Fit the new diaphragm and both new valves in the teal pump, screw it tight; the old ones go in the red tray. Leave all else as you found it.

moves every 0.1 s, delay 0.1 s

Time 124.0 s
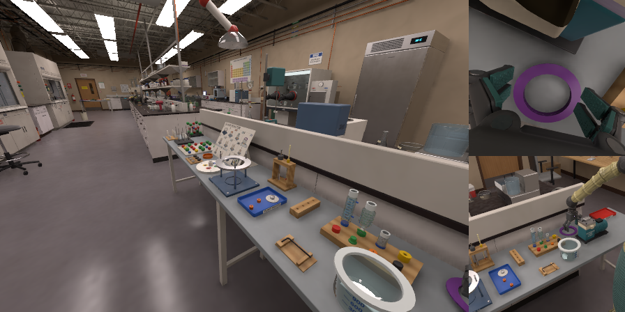C520 R658617307500600500438500578112e604481233 E552521

hold
E491504
E467516
E434532
E401547
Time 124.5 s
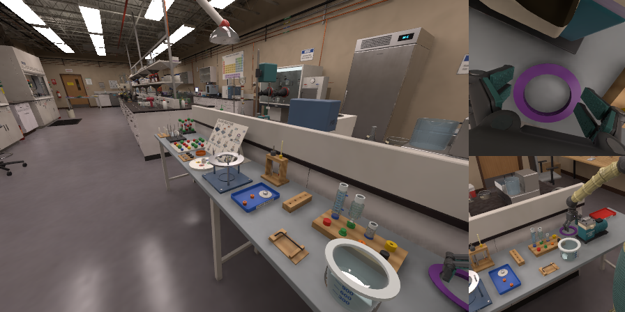C522 R652616317500600500433500574112e603480240 E548523

E377558
E367563
E373561
E393551
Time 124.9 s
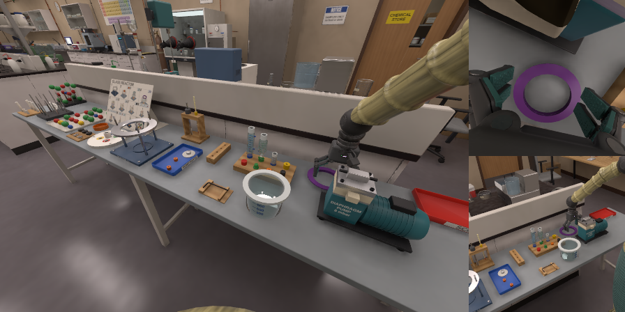C536 R588610379500600500405500532112e583474287 E519537

E426536
hold
hold
hold
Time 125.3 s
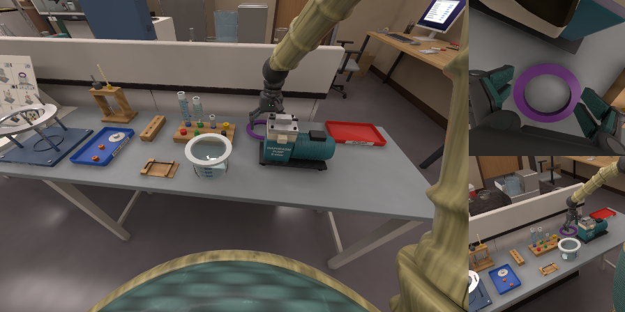C545 R537606399500600500400500501112e560470310 E501546

hold
hold
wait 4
Re499498502
Re499496504
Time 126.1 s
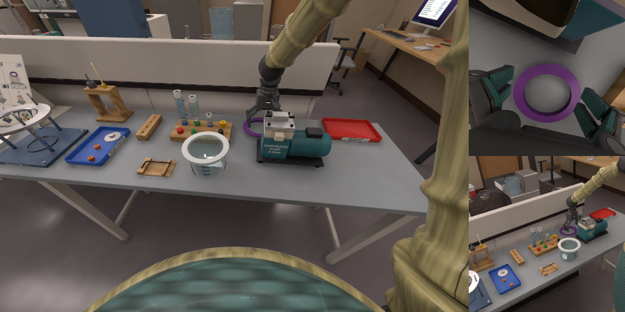C545 R535606399500600500400500500112e559470311 E500546

Re499495505
Re499494506
R500501499e499493507
Re498492508
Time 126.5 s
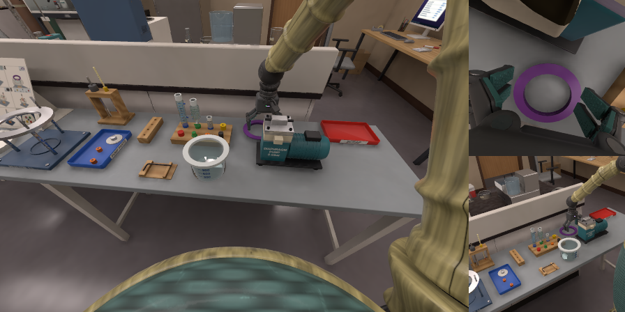C545 R535611399500600500400500500112e559472313 E500546

Re498492508
Re498491509
Re498490510
Re497490511
